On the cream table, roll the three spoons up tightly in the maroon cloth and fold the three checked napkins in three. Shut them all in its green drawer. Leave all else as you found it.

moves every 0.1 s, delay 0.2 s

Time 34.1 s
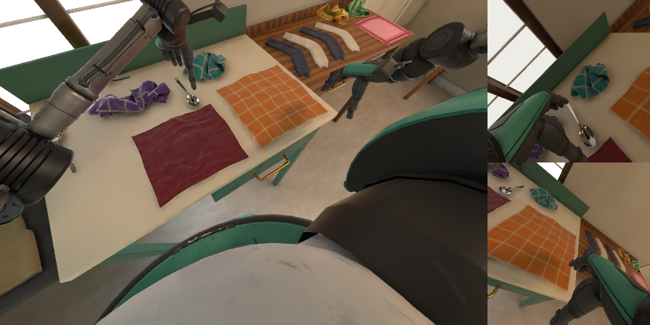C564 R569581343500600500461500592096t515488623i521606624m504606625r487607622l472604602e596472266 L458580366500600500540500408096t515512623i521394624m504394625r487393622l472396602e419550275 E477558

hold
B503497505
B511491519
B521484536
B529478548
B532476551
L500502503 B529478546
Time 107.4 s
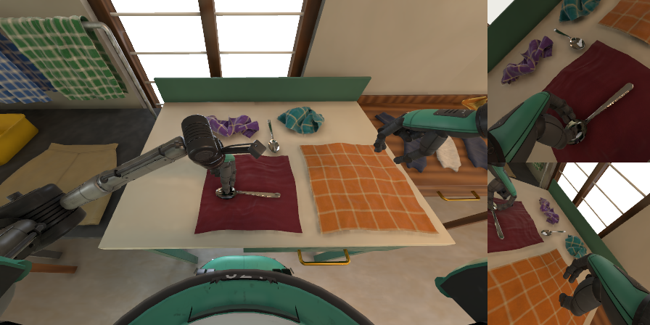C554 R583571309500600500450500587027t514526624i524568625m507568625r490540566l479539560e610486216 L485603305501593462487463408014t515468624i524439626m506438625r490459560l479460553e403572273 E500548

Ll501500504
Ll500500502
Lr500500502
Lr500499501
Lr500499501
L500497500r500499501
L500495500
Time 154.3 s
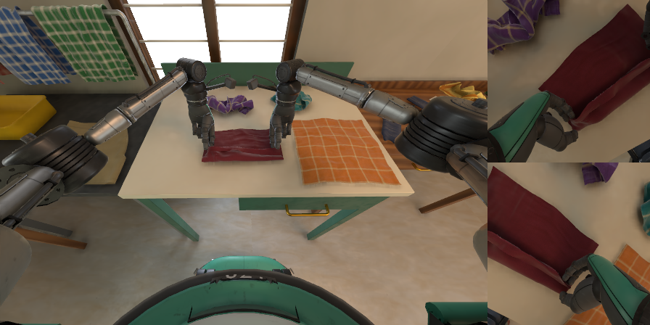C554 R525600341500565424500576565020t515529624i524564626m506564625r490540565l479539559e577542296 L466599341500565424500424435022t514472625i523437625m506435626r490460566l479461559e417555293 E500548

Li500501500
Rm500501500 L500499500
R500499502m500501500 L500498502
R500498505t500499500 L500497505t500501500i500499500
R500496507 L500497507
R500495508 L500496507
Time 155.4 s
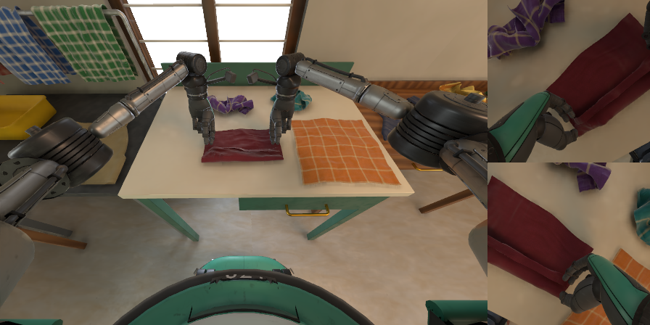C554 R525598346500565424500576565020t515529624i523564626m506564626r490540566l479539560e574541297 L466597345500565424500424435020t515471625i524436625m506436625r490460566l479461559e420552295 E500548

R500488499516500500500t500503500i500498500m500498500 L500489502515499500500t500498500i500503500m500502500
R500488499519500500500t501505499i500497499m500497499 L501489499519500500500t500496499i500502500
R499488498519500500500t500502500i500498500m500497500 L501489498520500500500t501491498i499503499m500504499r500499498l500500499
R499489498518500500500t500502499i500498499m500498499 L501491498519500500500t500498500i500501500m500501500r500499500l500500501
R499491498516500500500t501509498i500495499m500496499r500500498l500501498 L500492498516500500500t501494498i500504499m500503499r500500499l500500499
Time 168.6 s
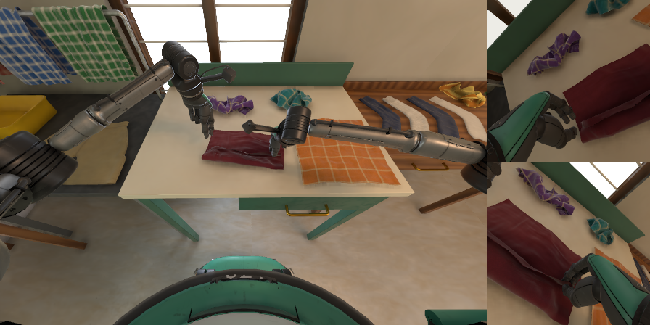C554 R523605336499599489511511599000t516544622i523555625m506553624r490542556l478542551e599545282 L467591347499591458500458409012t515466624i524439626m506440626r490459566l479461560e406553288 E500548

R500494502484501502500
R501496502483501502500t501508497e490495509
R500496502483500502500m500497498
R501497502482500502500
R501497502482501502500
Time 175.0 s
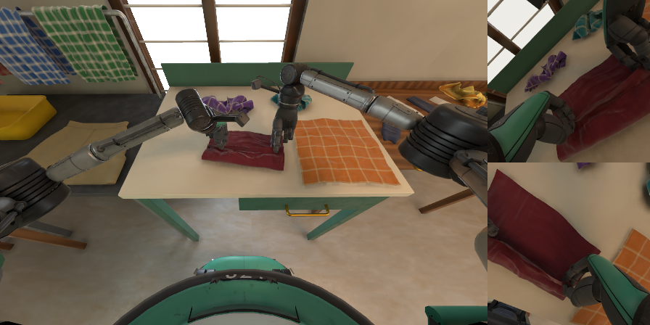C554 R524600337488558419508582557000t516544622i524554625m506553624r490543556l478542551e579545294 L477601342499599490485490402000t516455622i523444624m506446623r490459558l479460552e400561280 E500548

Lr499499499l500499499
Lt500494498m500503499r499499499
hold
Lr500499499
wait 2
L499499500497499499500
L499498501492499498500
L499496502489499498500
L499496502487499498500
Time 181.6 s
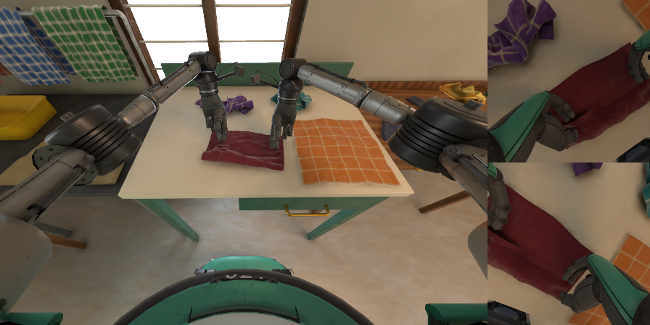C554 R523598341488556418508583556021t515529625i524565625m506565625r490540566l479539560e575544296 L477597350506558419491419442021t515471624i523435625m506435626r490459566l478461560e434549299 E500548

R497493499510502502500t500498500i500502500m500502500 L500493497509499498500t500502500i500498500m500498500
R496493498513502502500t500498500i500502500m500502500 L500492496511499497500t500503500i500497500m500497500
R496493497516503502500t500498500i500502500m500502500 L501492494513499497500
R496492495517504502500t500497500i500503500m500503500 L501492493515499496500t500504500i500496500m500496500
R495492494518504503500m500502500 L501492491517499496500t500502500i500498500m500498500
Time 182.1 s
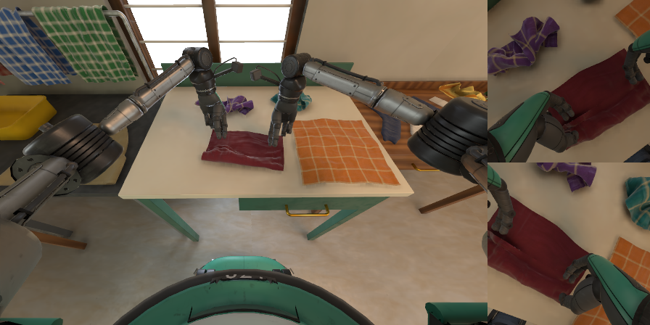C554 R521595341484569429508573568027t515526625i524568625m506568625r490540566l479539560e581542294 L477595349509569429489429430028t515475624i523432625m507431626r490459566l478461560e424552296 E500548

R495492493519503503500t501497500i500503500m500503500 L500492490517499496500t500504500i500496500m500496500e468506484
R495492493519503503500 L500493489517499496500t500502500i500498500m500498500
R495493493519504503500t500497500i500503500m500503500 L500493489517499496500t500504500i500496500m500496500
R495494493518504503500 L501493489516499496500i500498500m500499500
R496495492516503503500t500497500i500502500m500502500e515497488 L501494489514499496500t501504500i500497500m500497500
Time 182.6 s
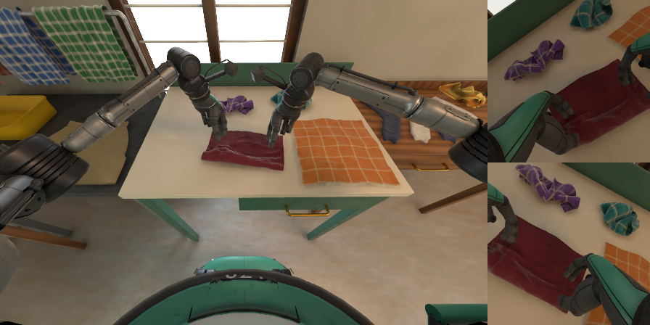C554 R519592339477587456511547588034t515523625i524572625m506572625r490540566l479539560e594541287 L477592345515587452487454412037t515479624i523427625m507427626r490459566l478461560e409556289 E500548

R496496492514502502500 L501495490512499496500
R497497495509502501500 L500497494508500498500
Lt500501500
L500500500
hold
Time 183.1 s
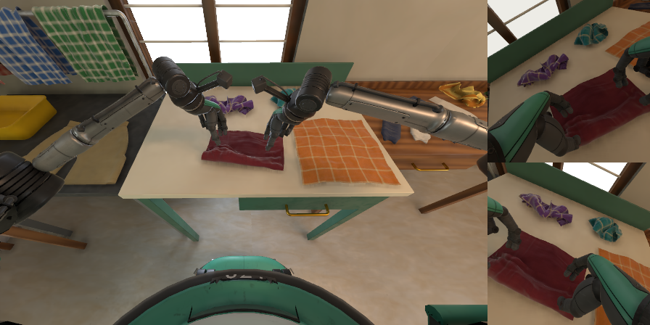C554 R517590336473594479514526596039t515520625i524574625m506574625r490540566l479539560e601541281 L478589342520594472486474404044t515483624i523424625m507424626r490459566l478461560e399558281 E500548

R500501500500499500500t500498500i500502500m500502500 L501500499500500500500t500502500i500498500m500498500
R498503496503499500500t500497500i500503500m500503500 L501503496504500499500i500497500
R496506493507499499500t500498500i500502500m500502500 L500506493508500498500t500502500
R494508490510498498500t500495500i500504500m500504500 L499509491511500498500t500504500i500496500m500496499
R493509489512498498500t500498500i500502500m500502500 L500510490512500498500t500502500i500498500m500498499
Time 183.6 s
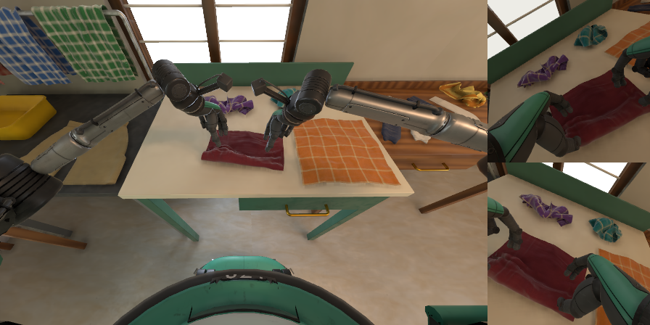C554 R516591336473594481514523596044t515518625i524576625m506576625r490540566l479539560e601541281 L478590341521595475486477404048t515484624i523422625m507422626r490459566l478461560e398558280 E500548

R493510489511498498500t500494500i500506500m500505500 L501512490512500498500t500505500i500496500m500495500
R494511490510498499500t500498500i500502500m500502500 L501512491511500498500t500502500i500498500m500498500
R496511493507499499500t500496500i500504500m500504500 L501512493507500499500t500503500i500497500m500497500
R498511496504499499500 L501512495504500499500t500502500
R499511498 L501511498
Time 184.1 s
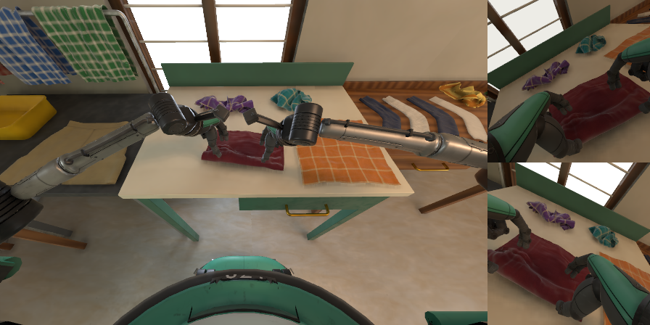C554 R513597332477597498511505599053t515513625i524581625m507581625r490540566l479539560e602544279 L478596337524597494485497401056t515489624i524417625m507417625r490459566l478461560e392562272 E500548

R499511499501500500500 L500511499
R499510499 L500510500
R499508500 L500510500
R500507500 L501508500
R500507500 L501507499
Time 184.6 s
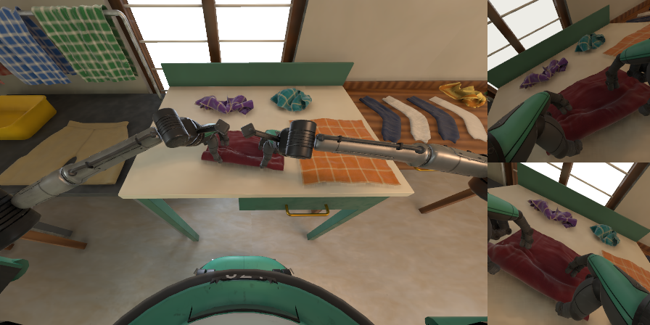C554 R513602331477597501510502599057t515511625i524583625m507583625r490540566l479539560e602547278 L478602336524597496485499401060t515491624i524416625m507416625r490459566l478461560e391564269 E500548

R500505500 L500506500
R500504499 L499505500
hold
R500501500
hold
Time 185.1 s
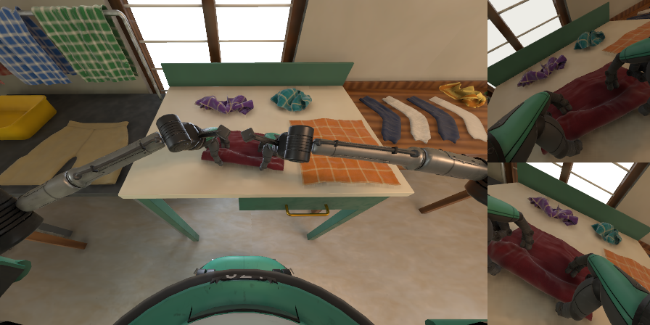C554 R513605331477597500510502599057t515511625i524583625m507583625r490540566l479539560e602549278 L479605336524597496485499401060t515491624i524416625m507416625r490459566l478461560e391565268 E500548

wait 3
R500500499
R500501499
hold
R499501500
R499501500t500502500i500498500m500498500
R500501501t501505500r500500499
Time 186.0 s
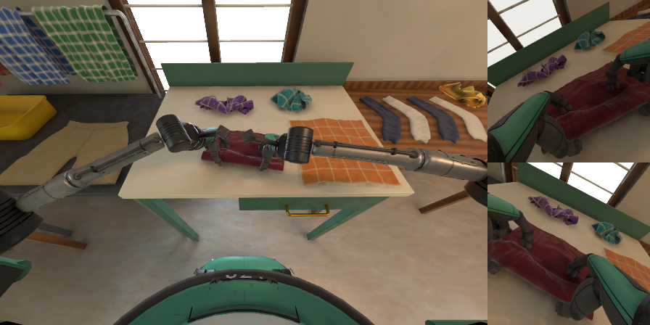C554 R513605331477597500510502599057t515511625i524583625m507583625r490540566l479539560e602549278 L479605336524597496485499401060t515491624i524416625m507416625r490459566l478461560e391565268 E500548

R500501501t500503500i500498500
R500501502t500502500
Rt500506499i500496500m500497500r500500499l500500499
R500501502t501511499i499494500m500495500r500500497l501500497
Rt501511498i499494499m499494499
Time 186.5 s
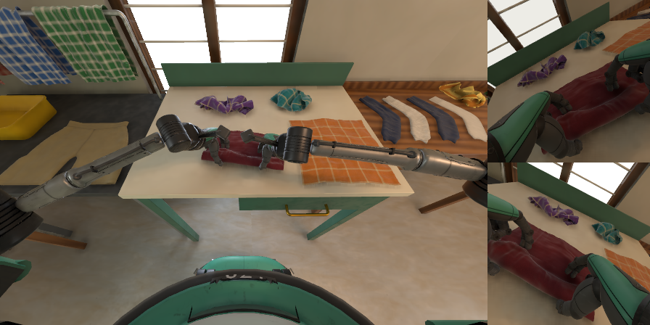C554 R512606331477597501511502599052t515514625i524581625m507581625r490540566l479539560e601549278 L479605336524597496485499401060t515491624i524416625m507416625r490459566l478461560e391565268 E500548

R500500502t500509498i500494499m499493499r500500497
Rt500507499i500494500m500494500r500500497l501500498
R501500502t500505500m500495500l500500498
Rt500505500i500496500m500496500r500500497l500500498
R500500502t500505499i500496499m500496499r500500497l500500498
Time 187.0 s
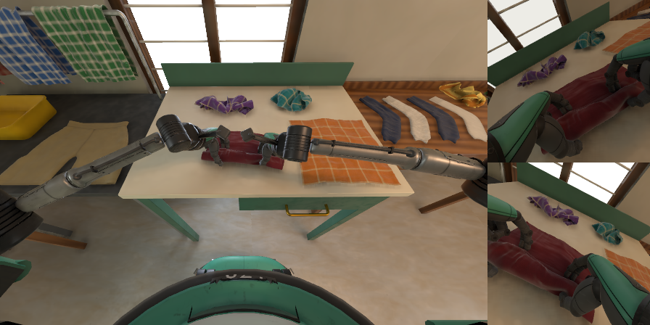C554 R512606332477597500510502599029t516528623i523571625m506572624r490540562l479539556e601549278 L479605336524597496485499401060t515491624i524416625m507416625r490459566l478461560e391565268 E500548

R500500502t500505499i500495499m500496499l500501498
R500501502m500496500r500501498l500501498
Rt500503500i500497500l500501498
R500501502t500503500i500498500m500498500r500501499
Rt500503500i500498500m500497500r500501499l500501499
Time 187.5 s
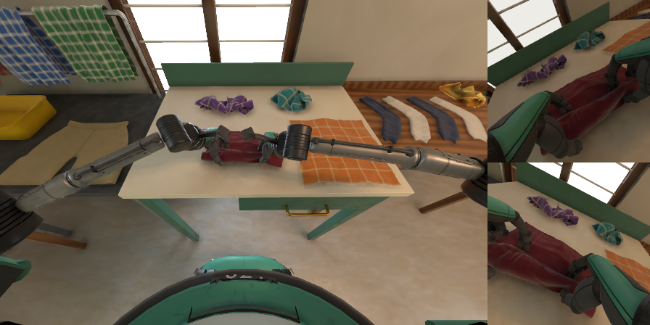C554 R513606333477597500510502599018t516533622i523566624m506567623r490540558l479540553e601549278 L479605336524597496485499401060t515491624i524416625m507416625r490459566l478461560e391565268 E500548

R500501502t500504499i500497500m500497500l500501499
Rr499501499
R500500501t500504499i500498500m500497500r499501499
Rt500504499i500498500
Rr500502499
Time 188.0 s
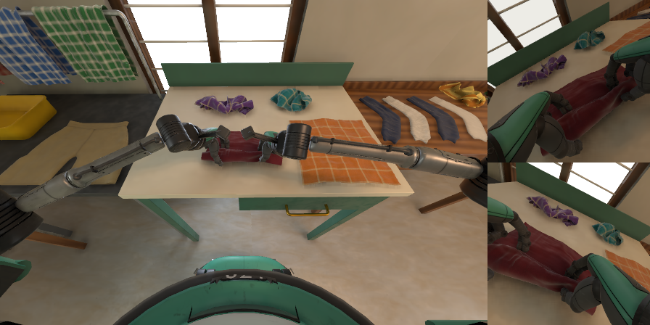C554 R513606334477597501510502599012t516535622i523562624m506564624r490541557l478542551e601549279 L479605336524597496485499401060t515491624i524416625m507416625r490459566l478461560e391565268 E500548

R500501500t500505499m500497499
Ri500498499
Rm500497499
Rt500505499
hold
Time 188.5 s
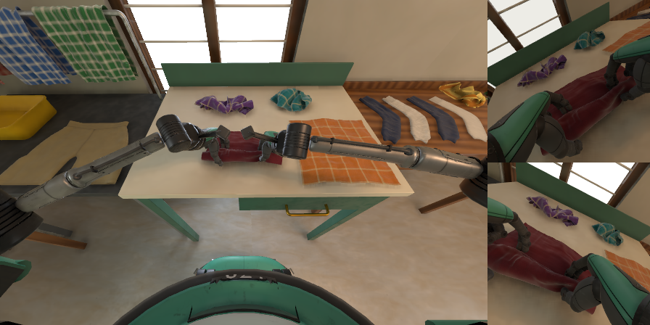C554 R513606334477597501510502599011t516536622i523560624m506563624r490543556l478542551e601549279 L479605336524597496485499401060t515491624i524416625m507416625r490459566l478461560e391565268 E500548

hold
Rm500496499
Rt500506498 Lt500498500i500502500m500501500
Ri499498500 L500500499500498501500t500497500i500501500
L500500499500497501500t500493500i500503500m500503500r500500498l501499498
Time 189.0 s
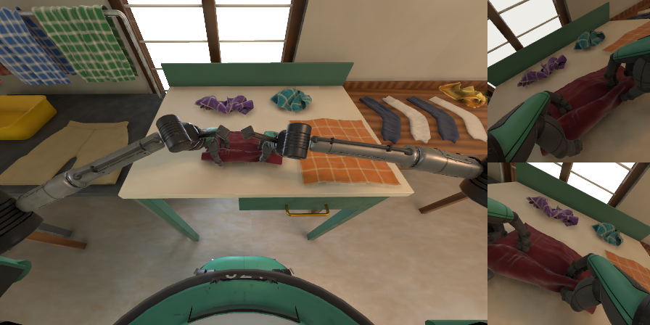C554 R513606334477597501510502599010t516536623i524560624m507562624r490543556l478542551e601549279 L479605336524597496485499401059t515490624i524416625m507416625r490459566l478461560e391565268 E500548

L500501498499497500500t500497500i500504500m500503500r500501500l501500500e500499501
L500501498499497500500t500496500i500505500m500505500r500500501e500498502
Rm499496499 Lt500499500i500501500m500501500r500500501l500500501
L500500500500498500500t500494500i500502500m500502500r500500499l500500499
L500499500t499500500r500501500l500499500
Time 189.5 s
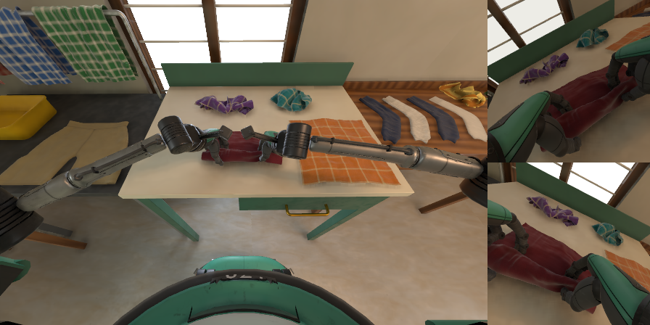C554 R513606334477597501510502599010t516536623i523560624m507562624r490543556l478542551e601549279 L479605335524597496490498401049t515485624i523421625m507420625r490460566l479461560e391565268 E500548

L500499500500499500500t500498500r499500500
L500498500t500494499i500504499m500504499r500500499l500500499
L500498500501499500500t500501500i500501500m500502500r500499500l500501500
L500498500t500502500r500500501
L500498500501499500500r500500501l500500501
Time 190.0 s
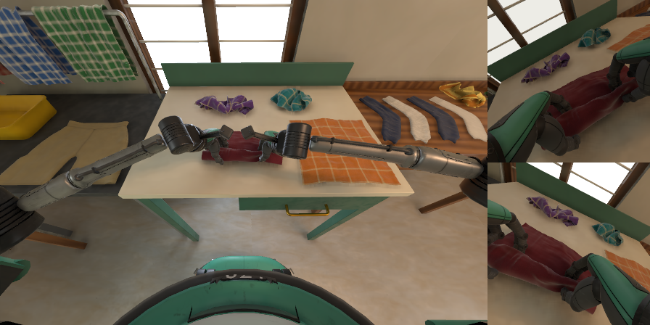C554 R513606334477597501510502599010t516536623i523560624m506562624r490543556l478542551e601549279 L478605336524597497492499400042t515480624i524424625m507423625r490460565l479461559e391565268 E500548

L500498501
hold
hold
hold
Lt500495500i500504500m500504500
Li500510500m500510500
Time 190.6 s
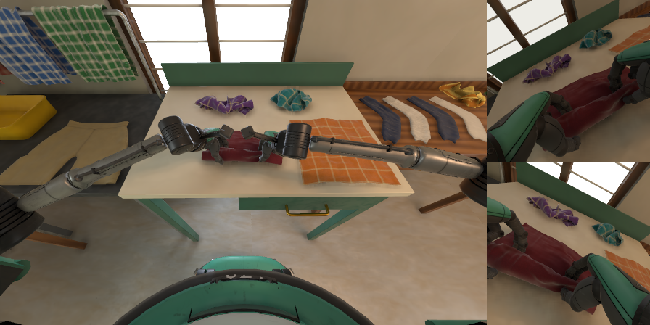C554 R513606334477597501510502599010t516536623i523560624m506562624r490543556l478542551e601549279 L478604336524597498493500400045t515483624i524423625m507423625r490460566l478461560e391565268 E500548

Lt500495500i500505500m500505500
Rt500506499 Lt500495500i500506500m500505500
Rt500502500i501500500m500498500r500500501 Lt500498499i500502499m500502499
Rr500499502l501499502 Lt501493499i500505499m499504499r500500499l501500499
Rr500499503 Lt501489498i499506499m499506498r500500497l501500497
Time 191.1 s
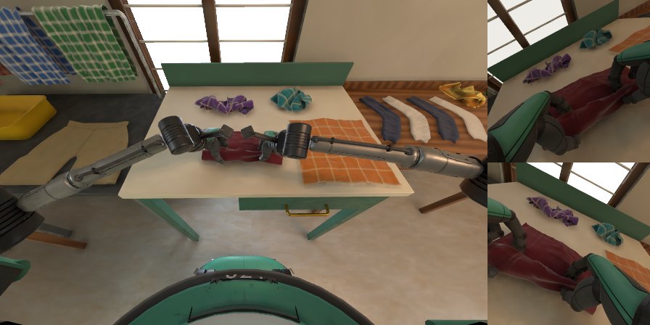C554 R513606334477597501510502599009t516536623i523560624m506562624r490543556l478542551e601549279 L478604336524597498493500400038t515482625i524428626m507428626r490460566l478461560e391565268 E500548

Rt500504499i500499500m500497499r500499502
Rt500505499 Lr500500497l501500497
Rt500506499i499498500m500496499r500500499 Lr500500497l501500497
Rt500507498i499497500l500501499
Rt500503499i500499500m500497499 L500500500r500500497l500500498
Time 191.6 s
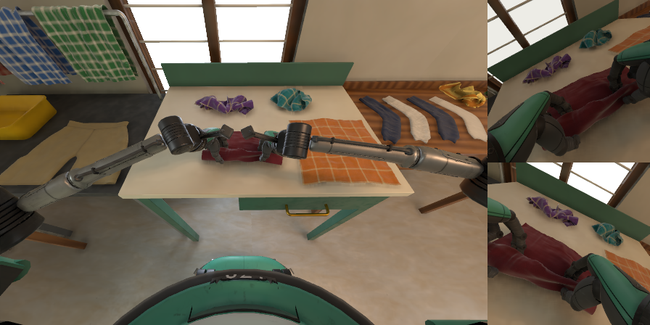C554 R513606334477597501510502599009t516536623i524559624m506562625r490542558l479541553e601549279 L479604336524597498493500400037t514482624i524429626m506429625r490460563l479461556e391565268 E500548

Rl501500500 Lr500500497l500500498
Rt500504499m500497499r500500501l500499501 Ll500500498
Rt500505498i500498499m500496499 Lr500499498l500499498
R501501500498500500500t500507498 L500499501499500500500
R501499501495500500500t500508498i499497499m500495499r500500499l500501499 L500497501496500501500r500499499
R500497502492500501500 L500495502493500501500r500499499l500499499
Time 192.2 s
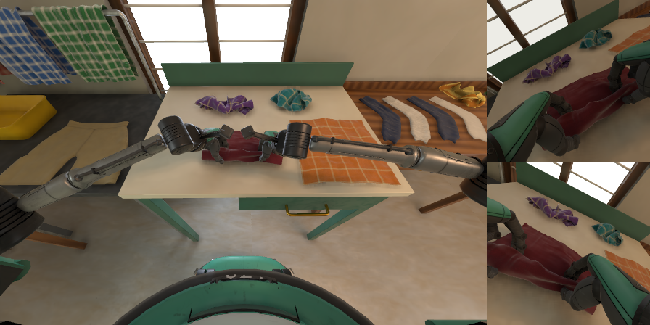C554 R513606334477597501510502599009t516536623i524559625m506561625r490542558l478541553e601549279 L479604336524597498493500400037t514481624i524429626m506429625r490460558l479461553e391565268 E500548

R500495502490500501500t500503499i500499500m499497499 L500494502490500501500
R500495502489500501500t500502499m499498499l501500500 L500495502489500501500i500504499m500503499r499498499l500499500
R500496502488500501500t500502499i500499500m500498499 L501496503487500501500t500497500m500503500l500499500
R500497502487500501500t500503499m500498499 L501497503487500501500t500497500i500503500
R500497502485500501500t500503499i499498499m500498499r500501499 L500498503486500501500m500502500
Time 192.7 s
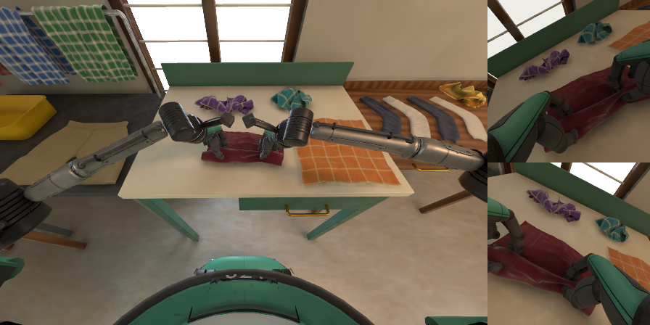C554 R513604334476596487510515598001t516541622i523557624m506558624r490542557l478541552e600548280 L478602336523596486493487401022t516472623i523435625m506434624r490458557l478459551e394564272 E500548

R500497503485500501500l500500499 L500498503485500501500t500497500i500503500m500503500
R500498503484499502500m500499500 L500498503484500501500t500499500
R501498503484499502500i500499500 L500499503484500501500i500501500
R501498502484500502500r499500499e488497510 L500499503483500501500t500502501r500500502l501501502
R500499502484500501500 L500499503483500501500m500500501r500501503l501501503
